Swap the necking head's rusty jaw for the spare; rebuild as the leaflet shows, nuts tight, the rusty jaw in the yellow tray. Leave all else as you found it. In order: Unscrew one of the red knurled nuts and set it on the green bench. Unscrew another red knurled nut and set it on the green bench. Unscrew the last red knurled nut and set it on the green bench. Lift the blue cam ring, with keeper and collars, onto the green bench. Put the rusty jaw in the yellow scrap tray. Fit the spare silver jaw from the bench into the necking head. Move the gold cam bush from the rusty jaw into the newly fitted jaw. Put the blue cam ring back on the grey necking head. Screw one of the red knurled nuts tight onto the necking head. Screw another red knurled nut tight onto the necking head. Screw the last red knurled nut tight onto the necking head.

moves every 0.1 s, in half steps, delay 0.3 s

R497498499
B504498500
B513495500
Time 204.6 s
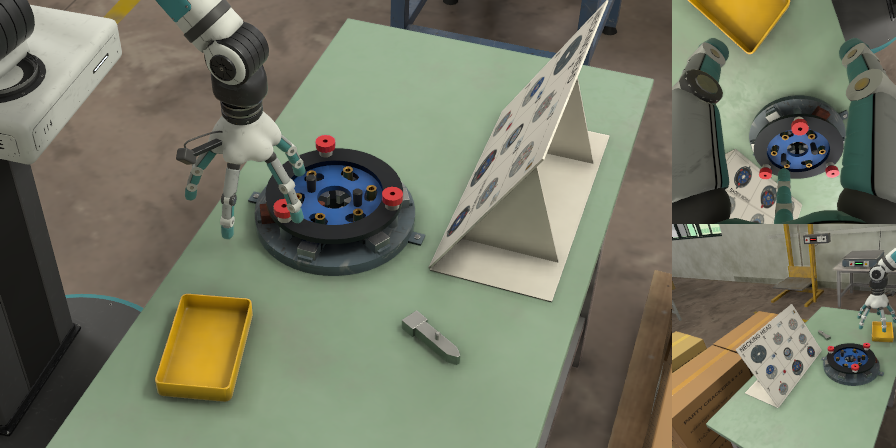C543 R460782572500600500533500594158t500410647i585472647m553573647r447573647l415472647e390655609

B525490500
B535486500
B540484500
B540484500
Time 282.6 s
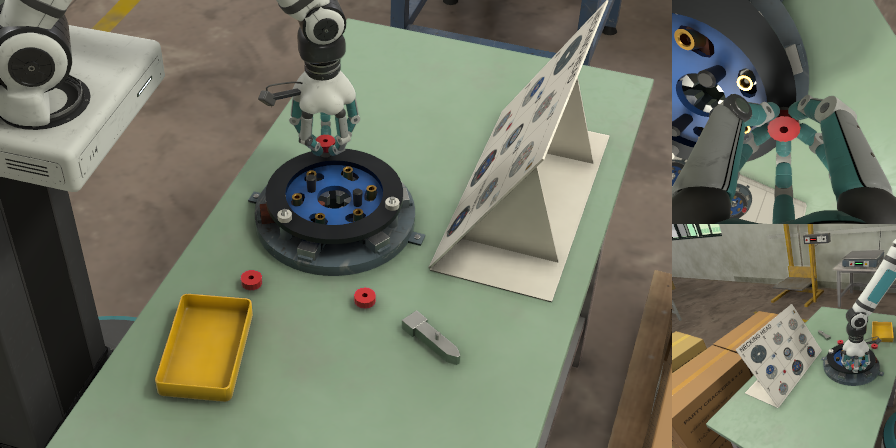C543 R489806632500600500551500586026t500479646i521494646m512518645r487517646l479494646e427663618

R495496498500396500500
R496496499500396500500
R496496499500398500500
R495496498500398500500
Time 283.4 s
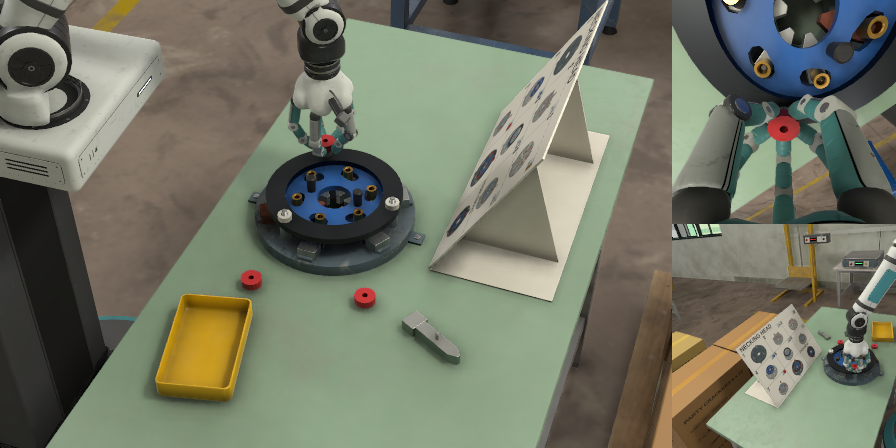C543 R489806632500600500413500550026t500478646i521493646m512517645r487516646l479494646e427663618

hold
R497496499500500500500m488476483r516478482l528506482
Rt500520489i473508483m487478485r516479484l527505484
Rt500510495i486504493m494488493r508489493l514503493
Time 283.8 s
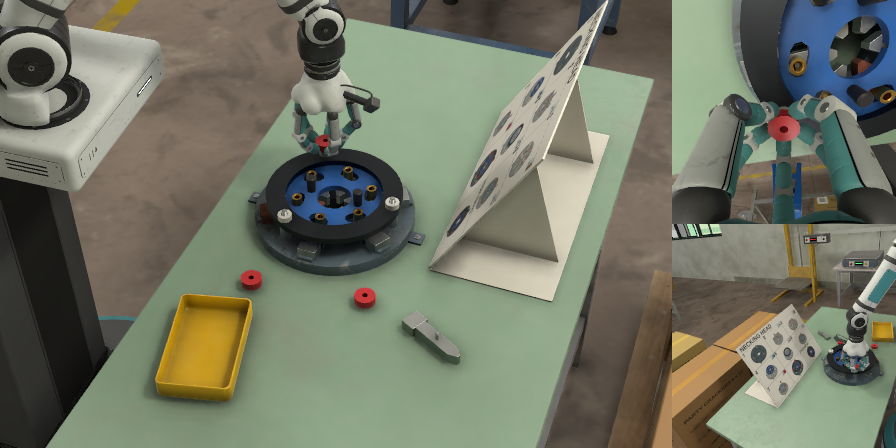C543 R489806632500600500400500499026t500478646i521493646m512517645r488516646l480494646e427663618

R497496499500504500500t500500499i499500500m499500500r500499500l501500500
R497496499500506500500t500499500i501500500m500501500r499500500l499500500
R497498499500506500500r499500500
R497498499500506500500t500500499i500500499m500500499r500500499l500500499
R497498499500506500500t500499499i501500499m501501499r499501499l499500499
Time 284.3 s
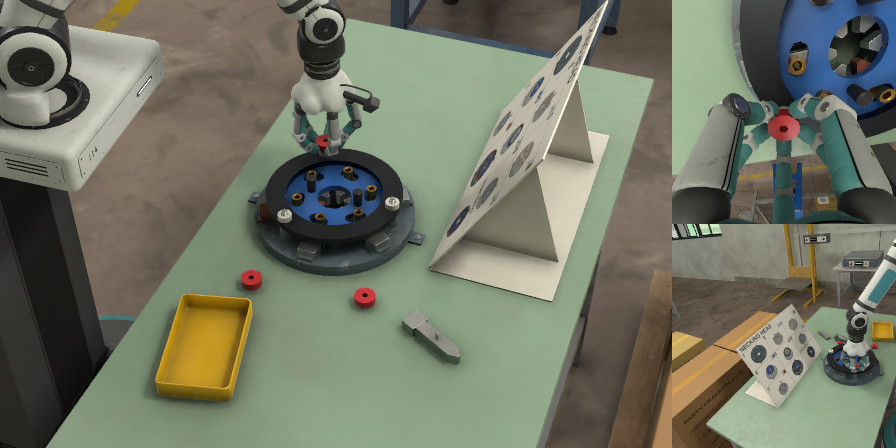C543 R489806632500600500400500500029t500477647i522492647m513518646r487517646l478494647e427663618

R497498499500532500500t500497499i503499499m502503499r498503499l497499499
R497498499500572500500t500497500m502503500
R497498499502596499500i502500500m501501500
R497498499502602499500m501501501r499501501l499499501
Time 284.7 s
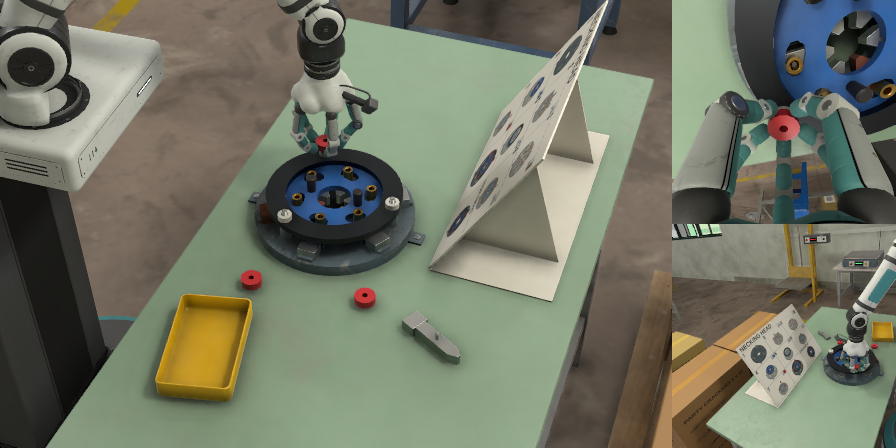C543 R489806632500600500400500504031t500475646i523492647m514519645r486518646l477493646e427663618

R497498499500602500500r499501501
R497498499500604500500m501501501r499501501
R497498499500604500500l500499500
R497498499500602500500
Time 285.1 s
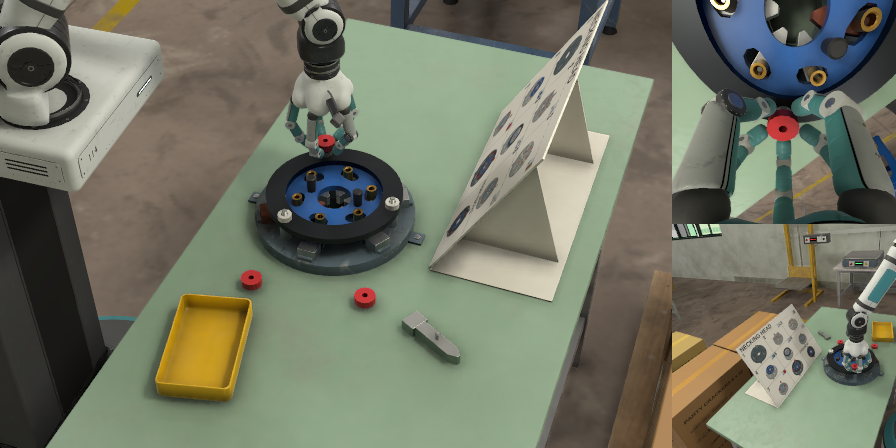C543 R489806632500600500423500564037t500473646i526492646m515521645r484521645l474493646e427663618

R499498498500602500500i501500500r500501500
R499498498500604500500
R497498499500604500500
R497498499500604500500
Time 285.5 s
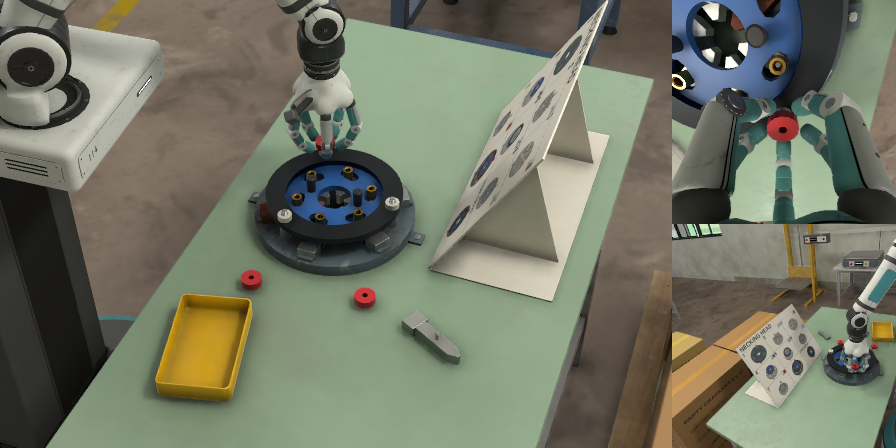C543 R489806632500600500501500600039t500473646i526492646m516522646r484522646l474491646e427663618

R497498499500604500500
R497498499502602499500
R497498499502602499500
R497498499500604500500
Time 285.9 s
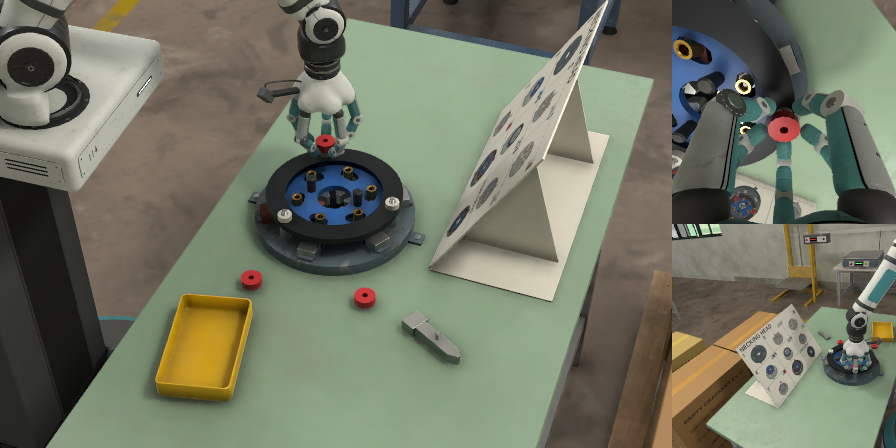C543 R489806631500600500573500569039t500472646i527492646m516522646r484522646l474491646e427663618

R497498499500604500500
R498498501500602500500
R497498499500602500500
R497498499500604500500
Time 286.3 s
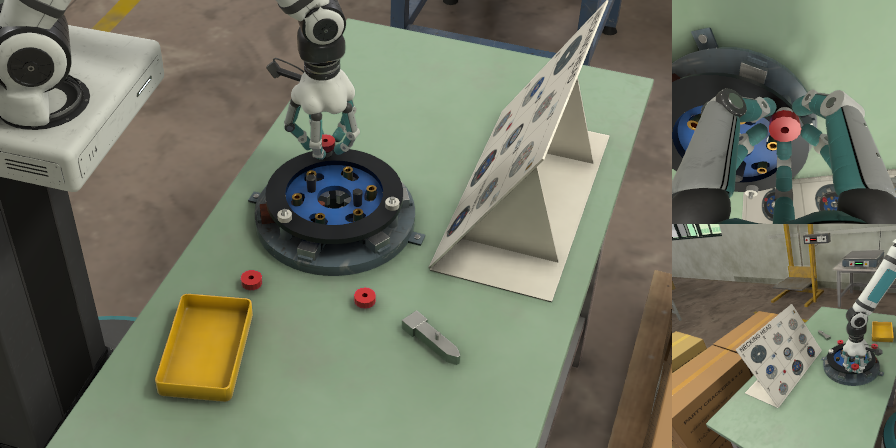C543 R489806631500600500600500496039t500472646i527492646m516522646r484522646l474491646e427663618

R497498499500604500500
R497498499500604500500
R497498499499604498500
R497498499499602498500
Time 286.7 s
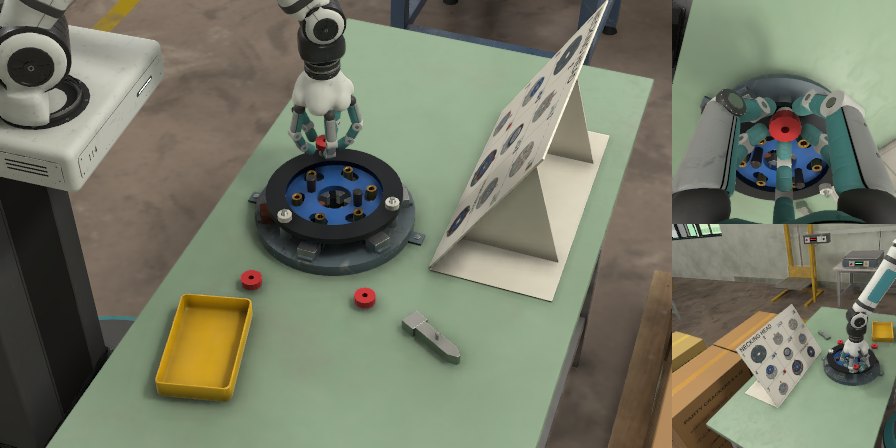C543 R489806632500600500567500426039t500472646i527492646m516522646r484523646l474491646e427663618

R497498499500602500500
R497498499502604499500
R497498499502604499500
R497496499500602500500
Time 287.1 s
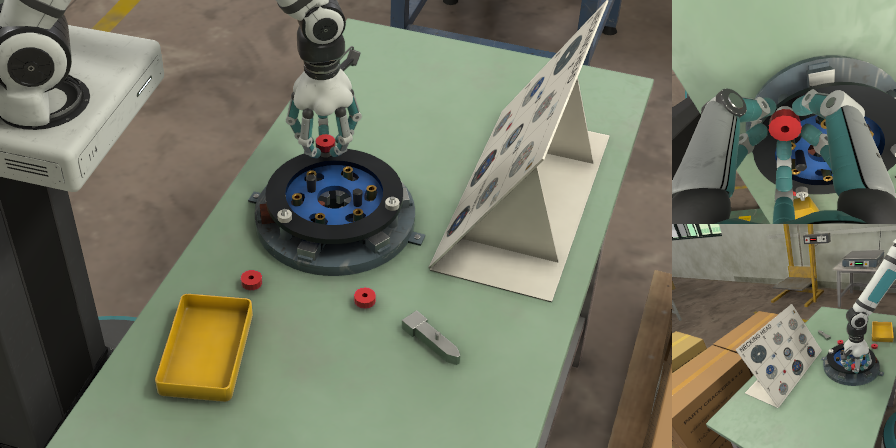C543 R489806632500600500495500400039t500472646i527492646m516522646r484523646l474491646e427663618

R499498498500602500500
R498498501500590500500
R497498499500552500500
hold
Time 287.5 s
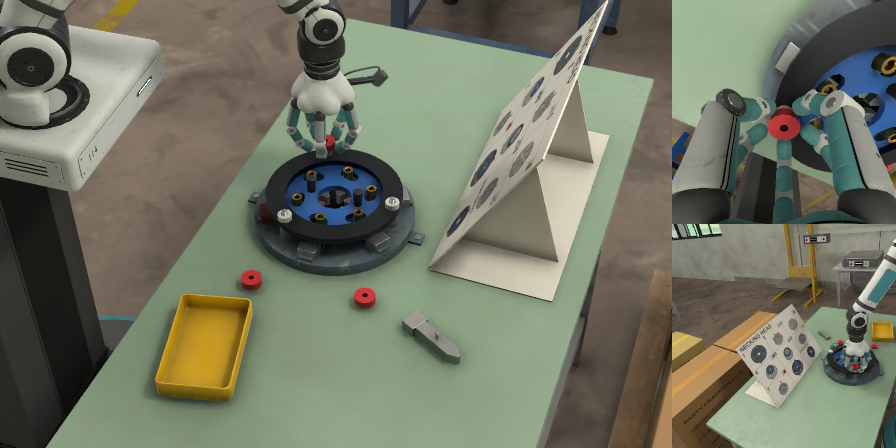C543 R489806631500600500432500427039t500472646i527492646m516522646r484523646l474491646e427663618

hold
hold
R497498499500490500500t500503500i497501500m498497500r502497500l503501500
R497498499500454500500t500507500i494502500m496495500r504494500l507502500
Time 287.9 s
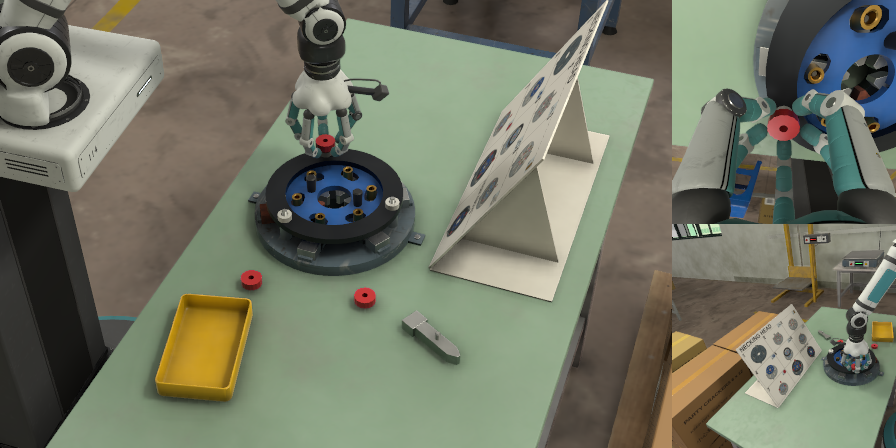C543 R489806631500600500408500462039t500472646i527492646m516522646r484523646l474491646e427663618

R498498501500416500500t500510500i491503500m494492500r506492500l509503500
R498498501499400498500t500501499i498500499m499498499r501498499l503501499
R497498499500398500500t500504497i494501496m496494496r503495496l506502496
R497500499500398500500t500508494i489503493m493489492r507490492l512503492
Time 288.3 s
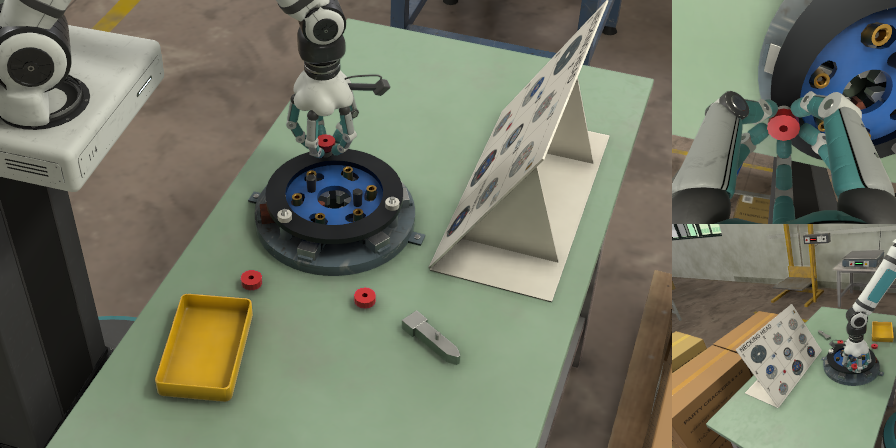C543 R489806631500600500420500440032t500476647i523493646m514519646r486519647l477492647e427663618

R497498499500398500500t500509495i488504493m492489492
R496496499500398500500
R497496499500398500500m493490494
R497494499500398500500i489503495
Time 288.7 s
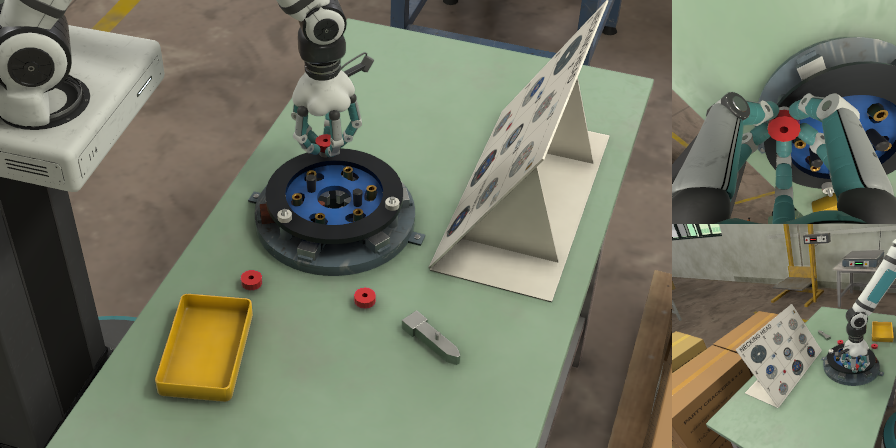C543 R489806631500600500476500403029t500477646i522493645m513518646r487518645l479493646e427663618

R496494499500398500500
R496496499500398500500
R496496499500398500500
R496496499500398500500
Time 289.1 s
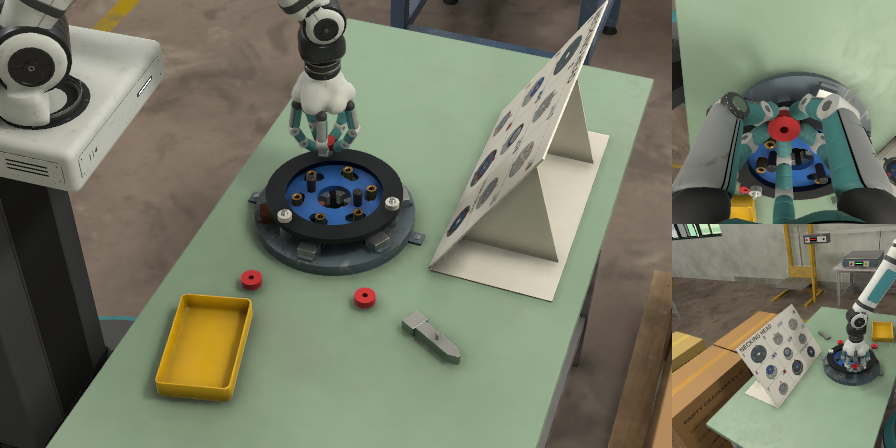C543 R489806631500600500559500420028t500478645i521493645m513518645r487518645l479493645e427663618

R496496499500398500500
R496494499500398500500
R496494499500398500500
R496496499500398500500
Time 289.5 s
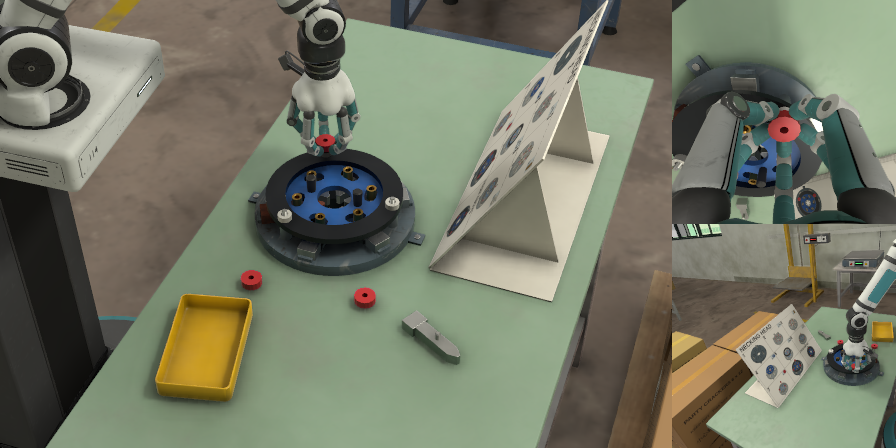C543 R489806631501600500599499485029t500478645i521493645m513519645r487518645l479494645e427663618

R496496499500398500500
R496494499498396501500
R497494499498396501500
R497496499500398500500
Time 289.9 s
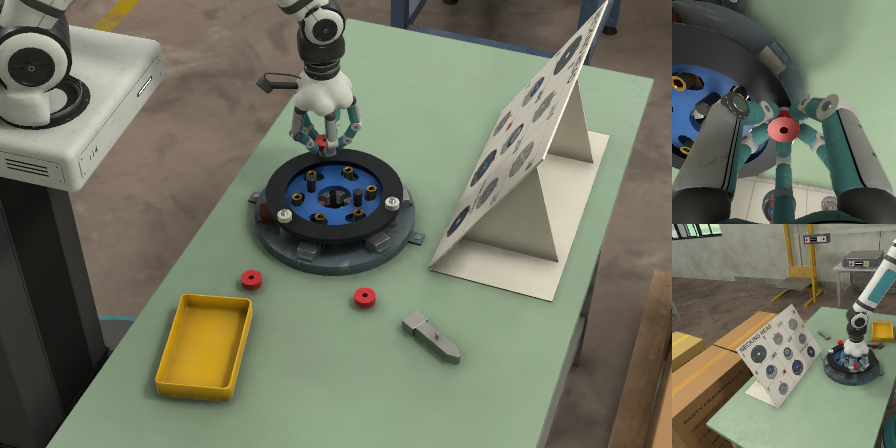C543 R489806632501600500580499559029t500478645i521494645m512519645r487518645l479493645e427663618

R496496499500398500500
R496494499500398500500i490503495m494489494r508492495l513502494
R497494499500398500500
R497496499500398500500
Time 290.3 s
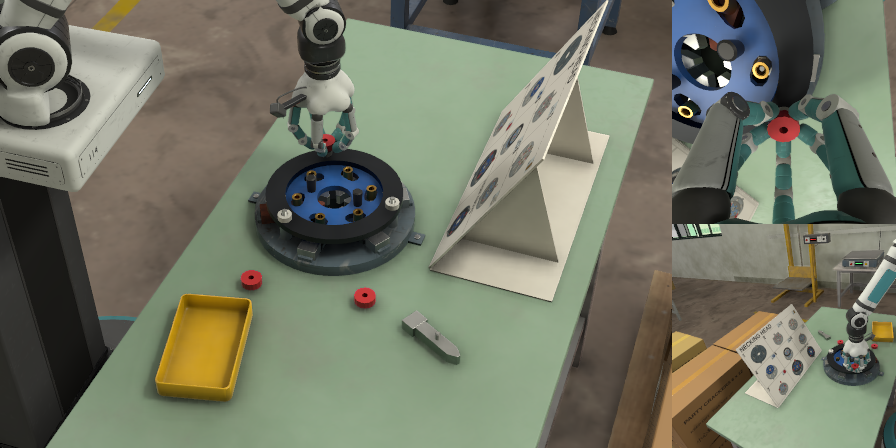C543 R489806632500600500514500599028t500478645i521493645m512518645r487517645l479493645e427663618

R497496499500398500500
R497494499500398500500
R497494499500398500500
R497496499500398500500
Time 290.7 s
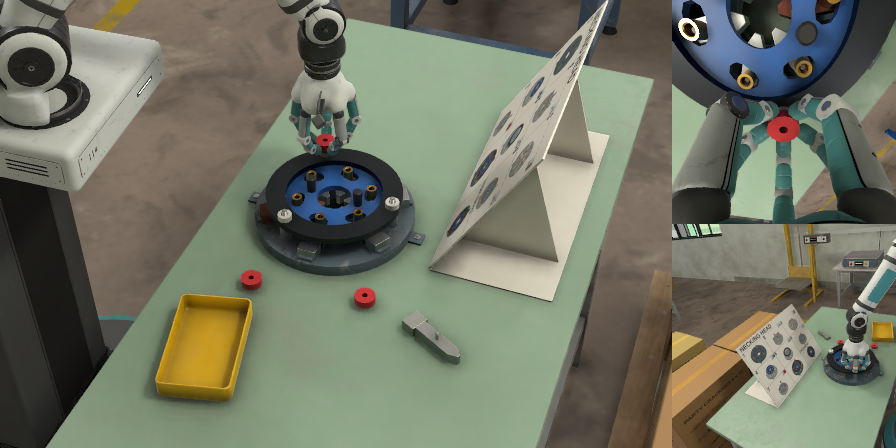C543 R489806632500600500440500580028t500477645i521493645m513518645r487517645l479493645e427663618

R497496499500404500500
R497494499499442498500
R497496499499480498500
hold
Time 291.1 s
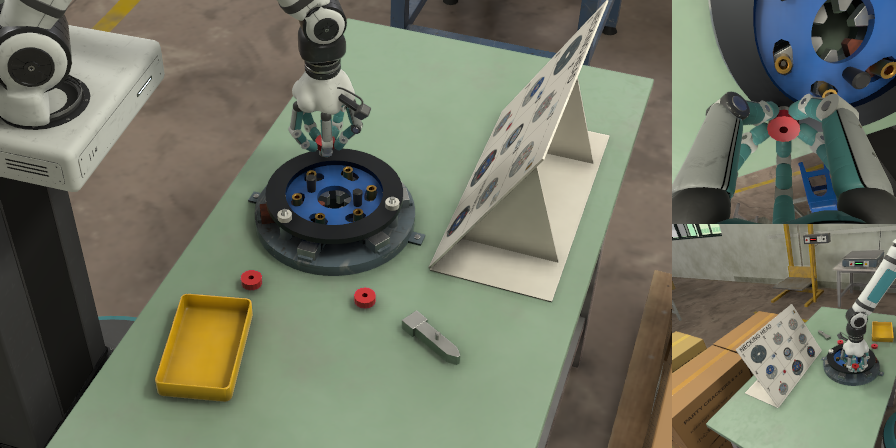C543 R489806632500600500401500515028t500477645i521493645m513518645r487517645l479493645e427663618

hold
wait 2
R497494499
R497492499
hold
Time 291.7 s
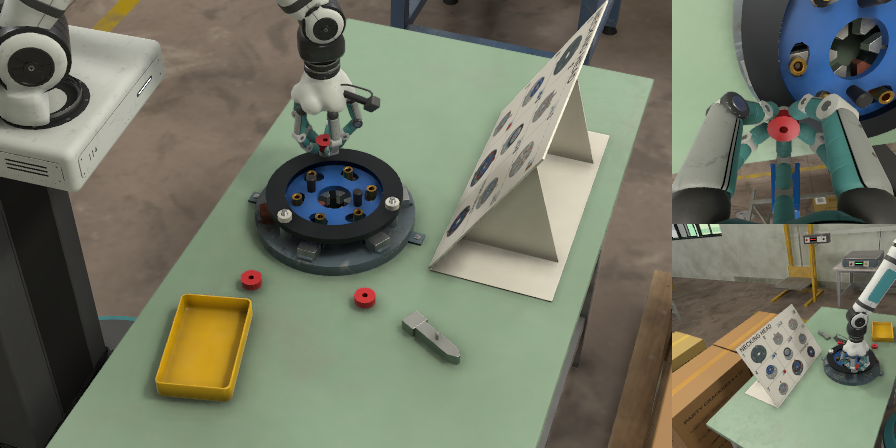C543 R489805632500600500400500498028t500477645i521493645m513518645r487517645l479493645e427663618

hold
R497498499
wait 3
R497494499500502500500t500505498i494503497m496493496r504495497l508502496
R497492499500504500500t500501500i499500500m499499500r501499500l501500500
R497494499500506500500t500499500i501500500m500501500r500501500l499500500
R497494499500506500500m500501500r500501500
R497496499500506500500t500499499i501500499m500501499r499501499l500499499
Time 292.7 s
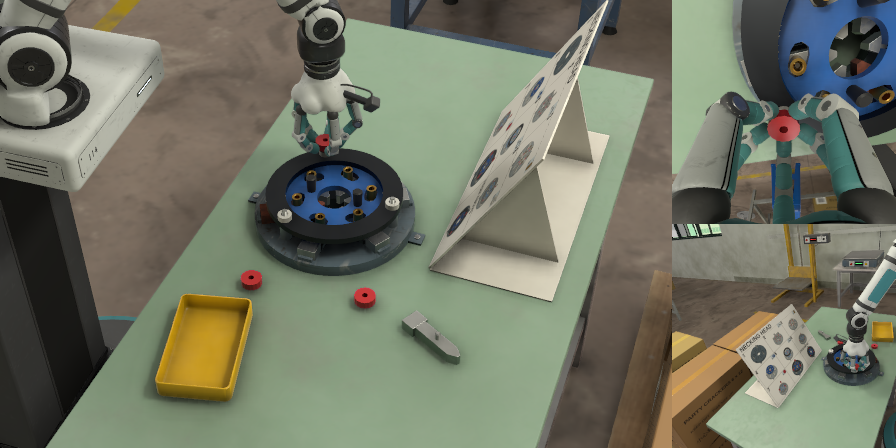C543 R489805632500600499400500498028t500477646i521493645m513518645r487517645l479493646e427663618

R497496499502512499500m501501499l499499499
R497496499502548499500
R497498499500586500500
R497498499500600500500
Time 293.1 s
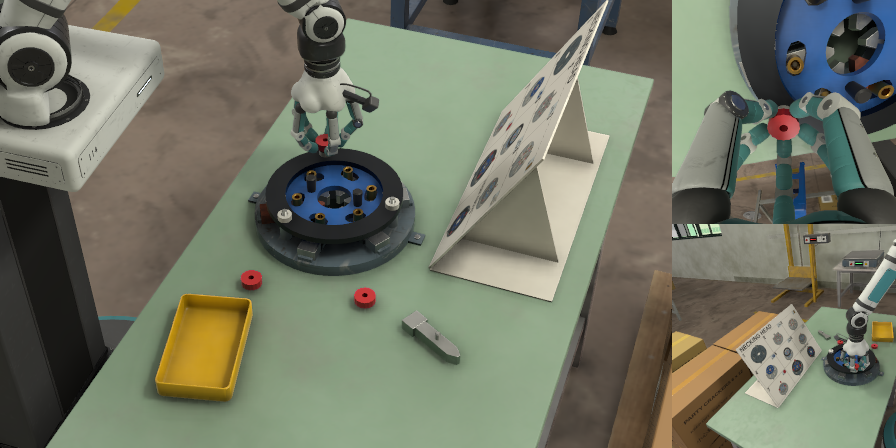C543 R489805632500600499400500502032t500475646i523492646m514519646r487519646l477493646e427663618

R497498499500602500500
R497498499500604500500
R497498499500604500500
R497498499500602500500
